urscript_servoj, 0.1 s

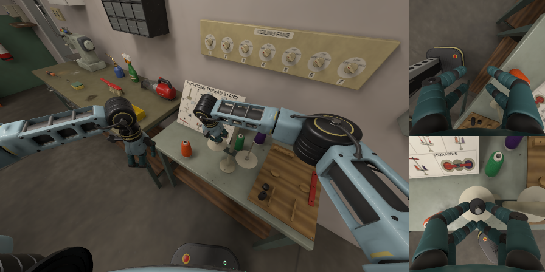R joints 88 6 -97 71 -111 86 8, 564 -12 204, 30 -19 -93, -51 -86 1, 22, tips 19 -18 131, 19 20 131, -19 6 127, -19 -7 127. L joints 93 68 -95 122 -91 88 54, 402 252 228, 0 0 -100, 100 0 0, 34, tips 19 25 131, 19 -25 131, -19 -25 131, -19 25 131. Torso joints 700. Base. Camera 133 8 672, 68 5 -73, 8 -100 0
servoj([1.5356, 0.0969, -1.6843, 1.2455, -1.9344, 1.5069, 0.1434]) # right
rq_move(205) # right
set_thumb([0.019, -0.018, 0.131]) # right
set_index([0.019, 0.020, 0.131]) # right
set_middle([-0.019, 0.006, 0.127]) # right
set_ring([-0.019, -0.007, 0.127]) # right
servoj([1.6149, 1.1855, -1.6564, 2.1331, -1.5833, 1.5298, 0.9453]) # left
rq_move(178) # left
set_thumb([0.019, 0.025, 0.131]) # left
set_index([0.019, -0.025, 0.131]) # left
set_middle([-0.019, -0.025, 0.131]) # left
set_ring([-0.019, 0.025, 0.131]) # left
set_torso([0.700])
set_base([0.000, 0.000, 0.0000])

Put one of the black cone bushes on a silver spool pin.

servoj([1.5005, 0.0949, -1.7069, 1.2339, -1.9596, 1.4683, 0.1526]) # right
rq_move(239) # right
set_thumb([0.019, -0.008, 0.127]) # right
set_index([0.019, 0.002, 0.124]) # right
set_middle([-0.019, 0.002, 0.125]) # right
set_ring([-0.019, -0.003, 0.126]) # right
servoj([1.6148, 1.1840, -1.6565, 2.1321, -1.5831, 1.5301, 0.9458]) # left
rq_move(177) # left
